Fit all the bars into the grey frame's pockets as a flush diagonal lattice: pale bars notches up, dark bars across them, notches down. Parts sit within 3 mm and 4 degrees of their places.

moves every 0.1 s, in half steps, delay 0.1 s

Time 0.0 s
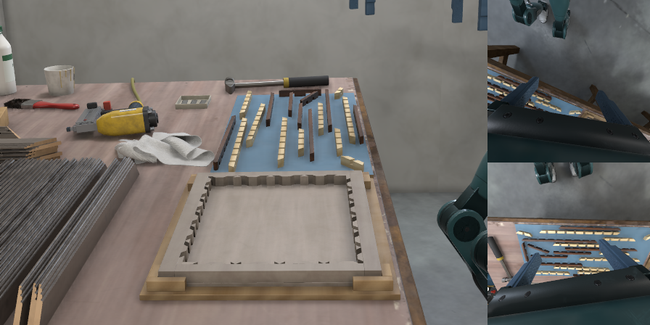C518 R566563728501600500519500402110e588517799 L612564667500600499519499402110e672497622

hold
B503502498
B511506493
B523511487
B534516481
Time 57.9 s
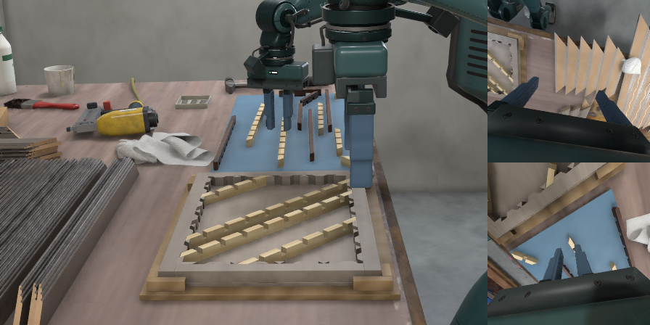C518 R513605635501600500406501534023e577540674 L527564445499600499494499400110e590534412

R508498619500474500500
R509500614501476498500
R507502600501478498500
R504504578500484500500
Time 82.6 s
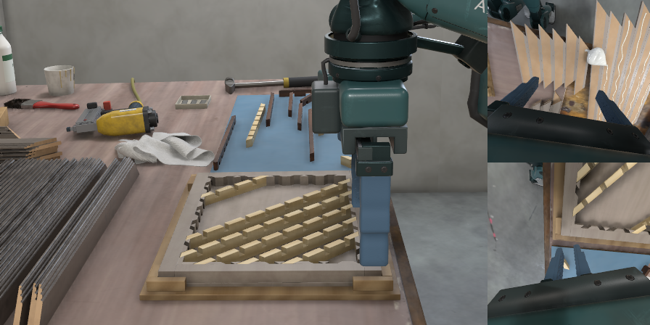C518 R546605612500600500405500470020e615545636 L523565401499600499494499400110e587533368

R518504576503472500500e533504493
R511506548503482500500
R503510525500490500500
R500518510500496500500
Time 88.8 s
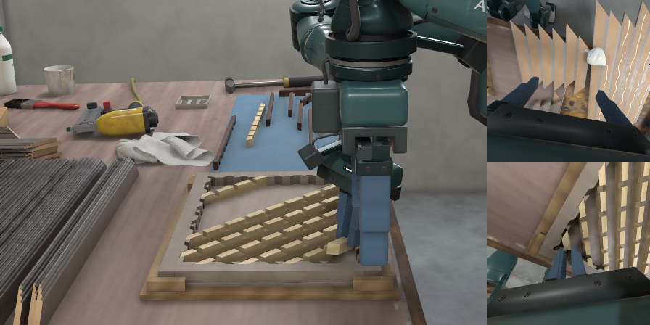C518 R534613511488598513434483573011e528546577 L523564401499600499494499400110e587533368

R496520502
R497520500
R498514499
R501508498
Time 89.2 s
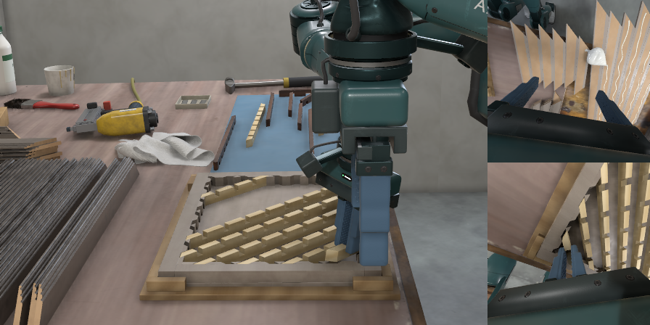C518 R533617511489598513435483574011e528548577 L523564401499600499494499400110e587533368

R502508497498500499500
R504508495496500495500
R504508495493500492500
R504508498489500492500
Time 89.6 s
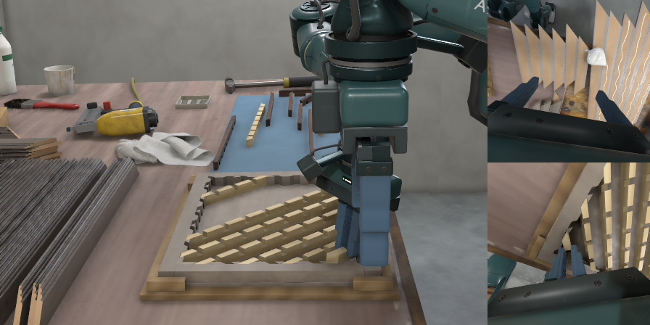C518 R533617510489599513435484574011e528549577 L523565401499600499494499400110e587533368

R503508500486500489500
R502510501485500486500
R500510503488500486500
R500506503493500492500
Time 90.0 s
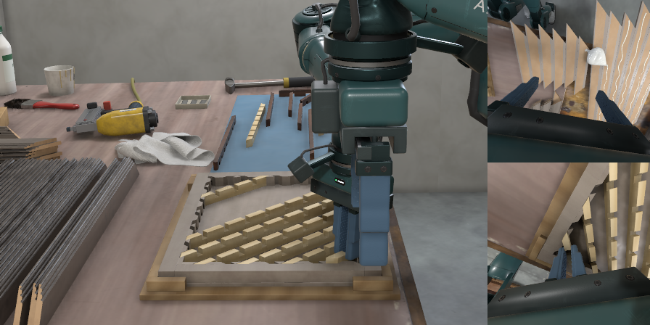C518 R533619511497600503434495575011e530552583 L523564401499600499494499400110e587533368

R500504503497500498500
hold
hold
R502504501502500501510
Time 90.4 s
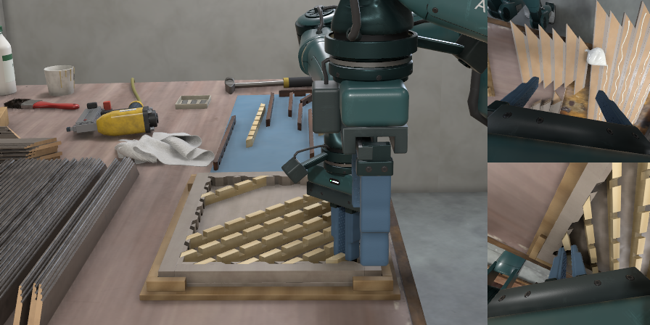C518 R533619511501600499434501575011e531553586 L524564401499600499494499400110e587533368

R502504501502500501506
hold
hold
hold
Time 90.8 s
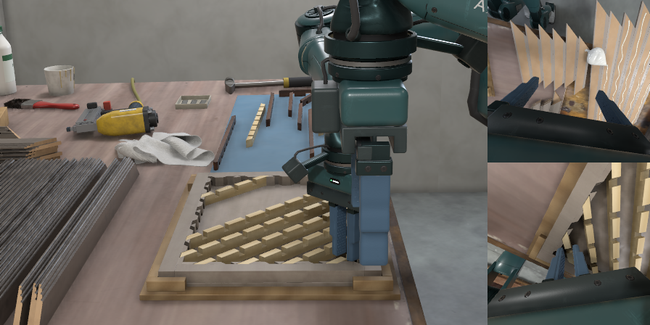C518 R533619511500600500434500575017e531553585 L523564401499600499494499400110e587533368

R500502500
R500498500500500500489
hold
hold
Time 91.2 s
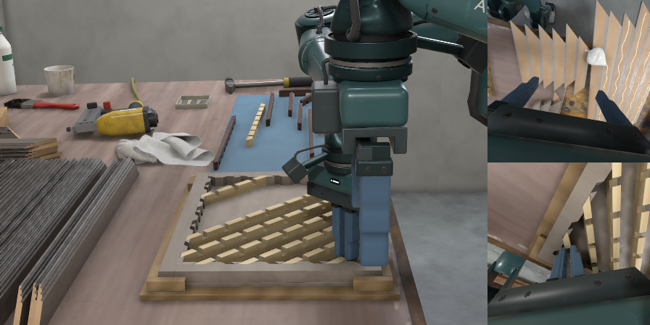C518 R533619511501600500434501575004e531553585 L523564401499600499494499400110e587533368

R500498500
R500500500
R500504500
R500506500500500500520
R500490500
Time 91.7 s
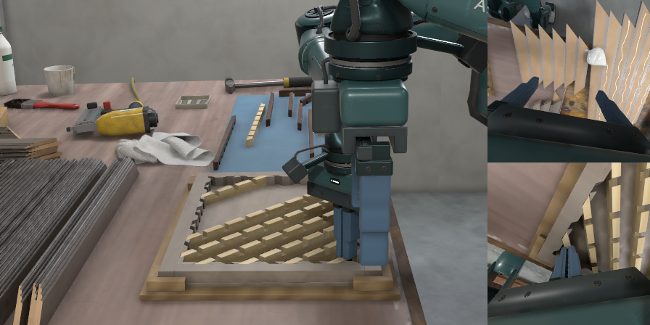C518 R533619511500600500434500575002e531553585 L523564401499600499494499400110e587533368

R502468504
R503438520500508500500
R506420542500520500500
R508432576500532500500
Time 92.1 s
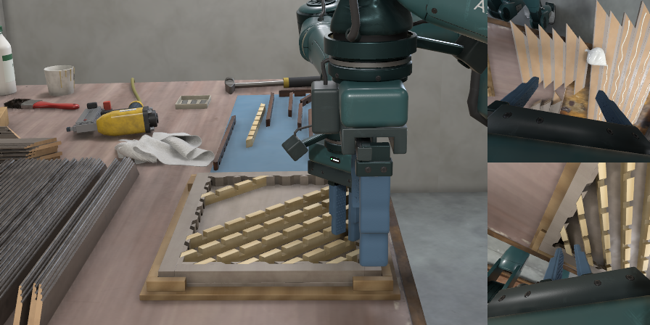C518 R534608515500600500440500580022e533546591 L523564401499600499494499400110e587533368

R511458604500542500500
R513482618501550498500e575482610
R514494621501552498500
R515500622500552500500
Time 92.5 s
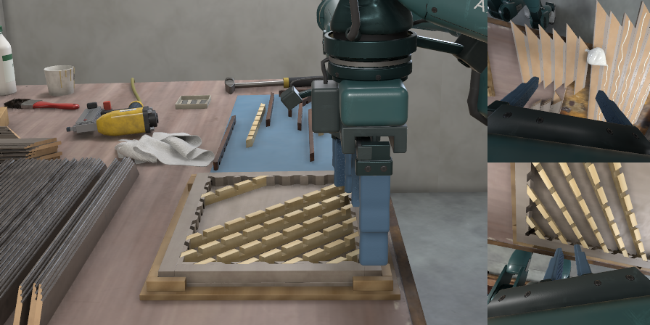C518 R536602536500600500466500594022e543543608 L523564401499600499494499400110e587533368

R515502622500552500500
R515500622500550500500
R512500622501550498500
R512500622501552498500
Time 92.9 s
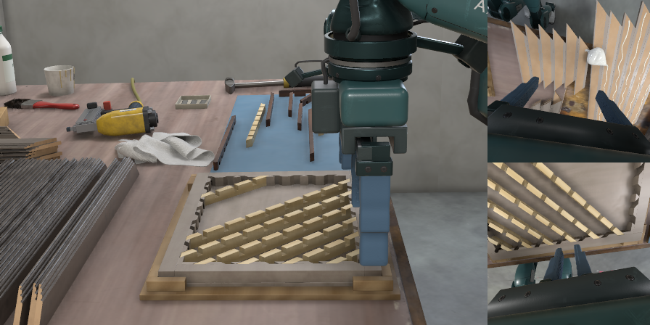C518 R539602563500600499504501600022e569543629 L523564401499600499494499400110e587533368

R515502622501552498500
R515502622500550500500
R515500622502550501500
R514500621503552500500
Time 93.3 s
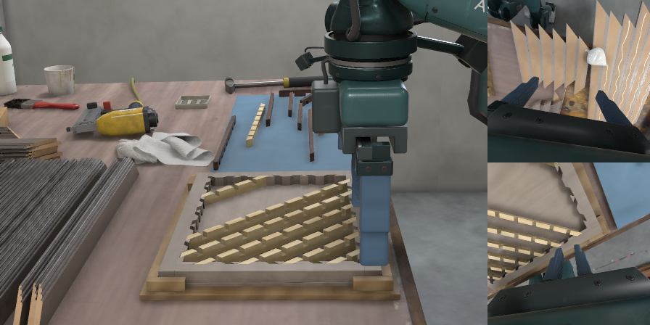C518 R542602589500600499542501591022e597544636 L523564401499600499494499400110e587533368

R514500621501550498500e579504495
R514500621500550500500e566506492
R515500619500550500500e554508491 Le500498500
R514500621503550500500
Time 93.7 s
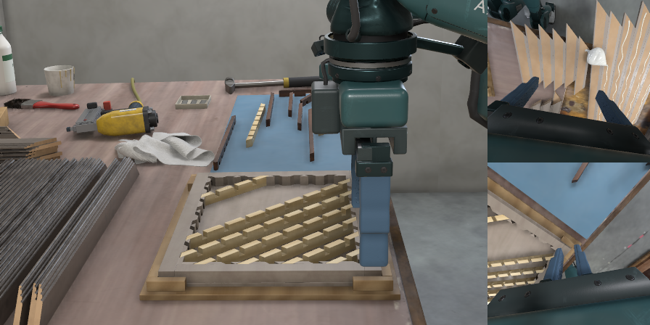C518 R544602616500600499573501568022e616544636 L523564401499600499494499400110e587534368

R514500621503552500500
R514500621500552500500
R514500621500550500500
R512500620502550501500
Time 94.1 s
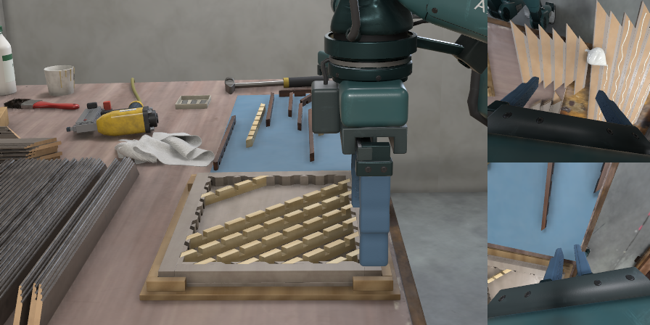C518 R547602642500600499594500535022e622545634 L523564401499600499494499400110e587533368

R512500620503552500500e480502503
R512500620501550498500e469504504
R512500617500550500500e462500507
R509500607502546501500e457498507
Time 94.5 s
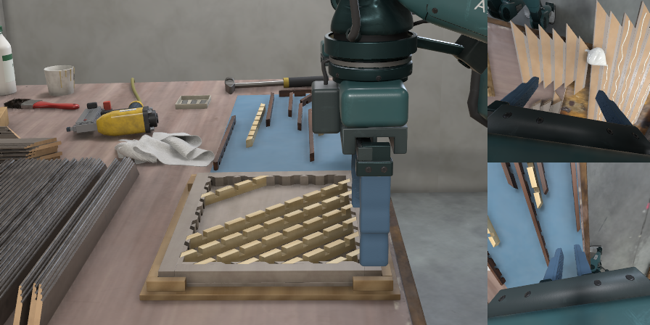C518 R551602668500600499600500498022e619545635 L523564401499600499494499400110e587533368

R507500590503538500500
R503500562503526500500
R500500540503516500500
R498498519
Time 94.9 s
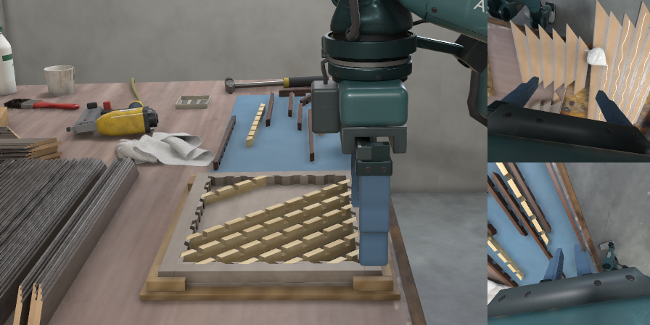C518 R552602686500600499596500472022e610544636 L523564401499600499494499400110e587533368

hold
hold
hold
hold
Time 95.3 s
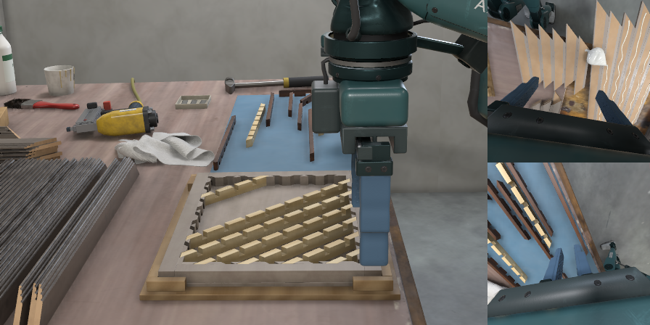C518 R552601687500600500596500471022e608544637 L523564401499600499494499400110e587533368

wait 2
B500497500
B500494500
B500490500
B500486500
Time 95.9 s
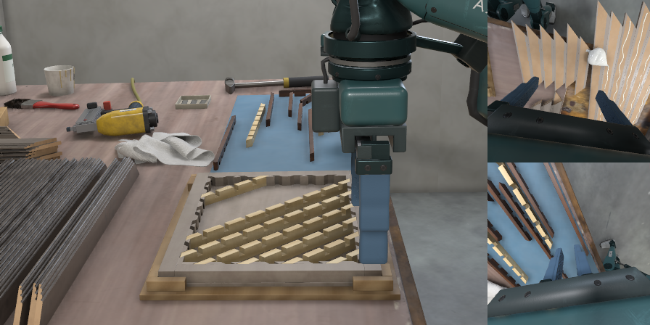C518 R552601689500600500596500471022e608544638 L524564403499600499494499400110e587533370

B500483500
B500480500
B500477500
B500474500
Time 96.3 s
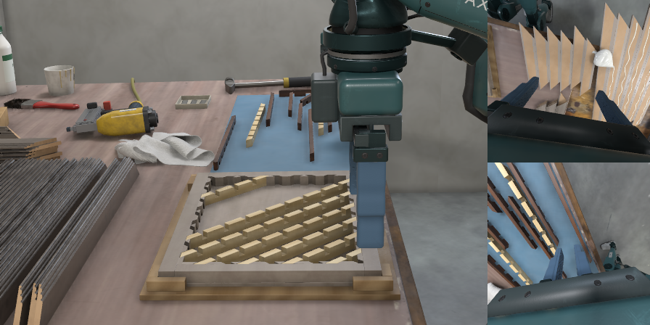C518 R553601697500600500596500471022e609544645 L524565411499600499494499400110e588533377

R499502502 B500472500
B500470500
B500468500
B500466500
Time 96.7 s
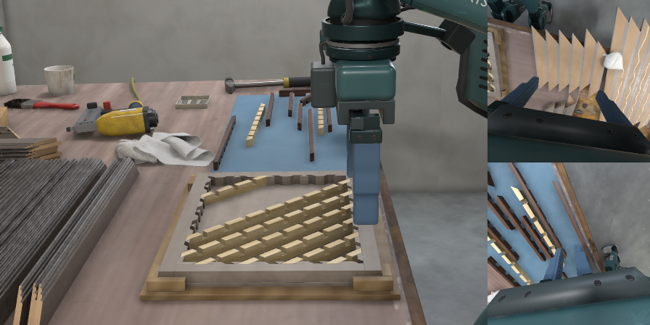C518 R553601709500600500596500471022e609544657 L525565424499600499494499400110e588533389

B500464500
B500462500
B499462500
B499462500
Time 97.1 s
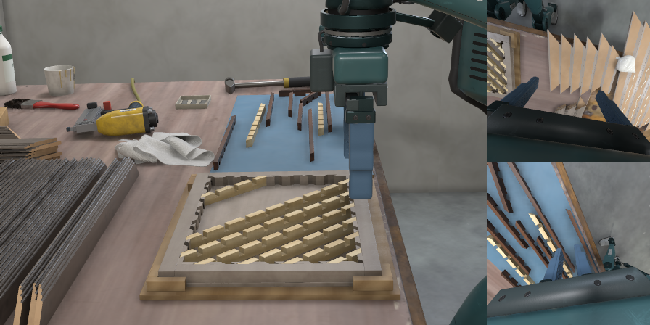C518 R554601725500600500596500471022e610544673 L526564440499600499494499400110e589533404

B500461501
B500461501
B500462500
B500462500
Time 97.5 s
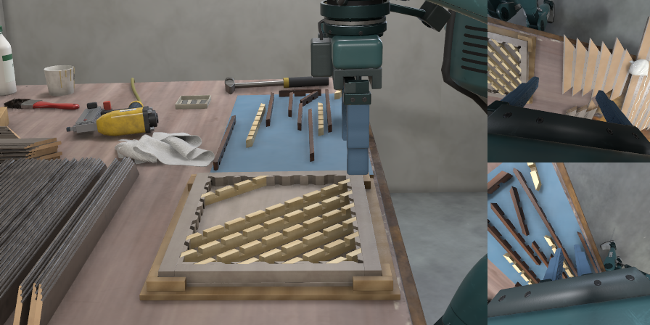C518 R556602744500600500596500471022e612544694 L527564459499600499494499400110e591533425

B500463500
B500465500
B500466500
B500468500
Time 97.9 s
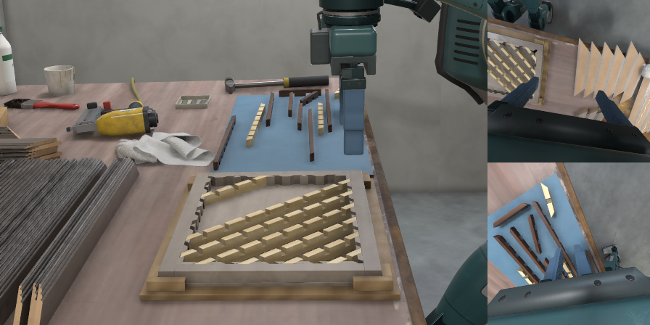C518 R556602758500600500596500471022e612544706 L528564472499600499494499400110e592533437

B500470500
B500473500
B500475500
B500478500
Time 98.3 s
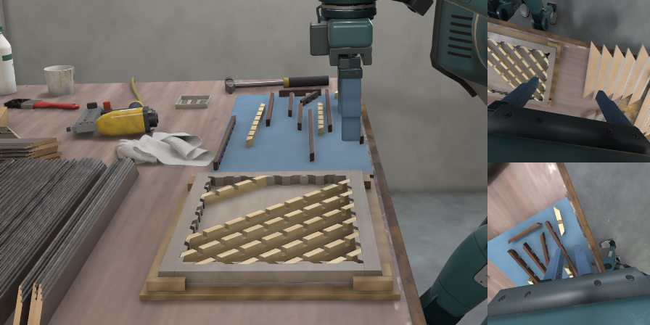C518 R557602771500600500596500471022e613544719 L529564485499600499494499400110e593533451

B500481500
B500484500
B500487500
B500490500
